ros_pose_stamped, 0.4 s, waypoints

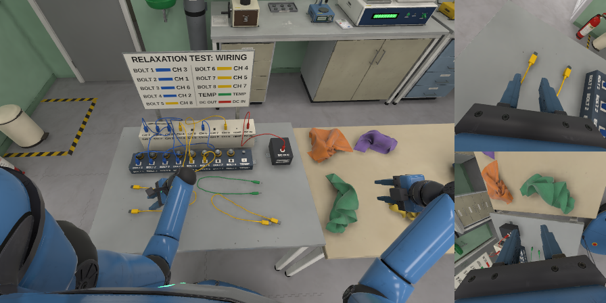R 527 -376 1125, 47 21 -86, -80 -31 -51, 40. L 375 399 923, -27 64 -72, 84 52 15, 36. Base. Head 15 54. Camera 102 18 1755, 57 15 -81, 25 -97 0
right_pose: {position: {x: 0.5269, y: -0.3758, z: 1.1251}, orientation: {x: -0.799, y: 0.540, z: -0.139, w: 0.227}}
right_gripper: {position: 0.0399}
left_pose: {position: {x: 0.3749, y: 0.3991, z: 0.9230}, orientation: {x: -0.424, y: -0.824, z: -0.241, w: 0.289}}
left_gripper: {position: 0.0362}
base: {forward: 0.0000, left: 0.0000, turn_left: 0.000}
head: {pan: 0.254, tilt: 0.936}

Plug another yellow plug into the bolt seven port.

right_pose: {position: {x: 0.5269, y: -0.3759, z: 1.1251}, orientation: {x: -0.799, y: 0.540, z: -0.139, w: 0.227}}
left_pose: {position: {x: 0.3555, y: 0.4249, z: 0.9079}, orientation: {x: -0.532, y: -0.720, z: -0.270, w: 0.354}}
base: {forward: 0.0001, left: 0.0001, turn_left: 0.000}
